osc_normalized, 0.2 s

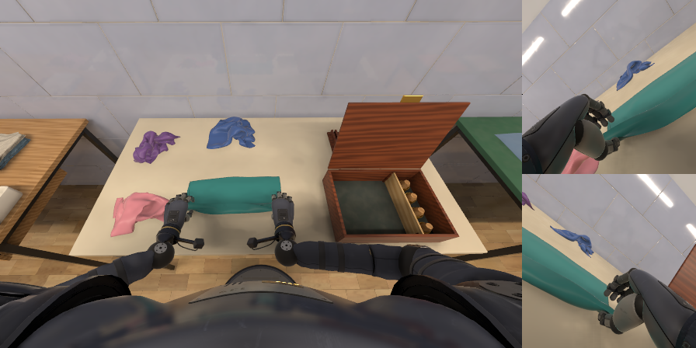R 408 -57 34, 53 1 -85, 85 1 53, 28, tips 15 25 124, 21 69 125, 4 68 125, -13 69 122, -28 71 109. L 402 273 35, 53 1 -85, -85 -2 -53, 28, tips 14 -25 124, 21 -69 126, 4 -69 125, -13 -69 122, -28 -71 109. Base. Head 0 57. Camera 120 0 707, 54 0 -84, 0 -100 0

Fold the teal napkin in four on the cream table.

[-0.003, 0.001, 0.005, 0.000, 0.000, 0.000, 0.30, -0.001, -0.016, 0.000, 0.000, 0.017, 0.000, 0.000, 0.017, 0.000, 0.000, 0.017, 0.000, 0.000, 0.017, 0.000, -0.003, 0.000, 0.003, 0.000, 0.000, 0.000, 0.30, 0.006, 0.016, 0.000, 0.000, -0.017, 0.000, 0.000, -0.017, 0.000, 0.000, -0.017, 0.000, 0.000, -0.017, 0.000, 0.000, 0.000, 0.000, 0.000, 0.000]
